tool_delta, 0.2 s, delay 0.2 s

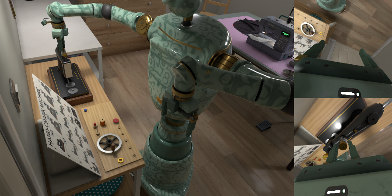R -451 648 1216, 0 100 -1, -2 1 100, 33. L 140 558 558, 0 100 0, 64 0 -77, 110. Base. Camera 940, 4 63 77, 100 -7 0

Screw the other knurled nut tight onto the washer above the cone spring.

R500500501500500417480 L500500500
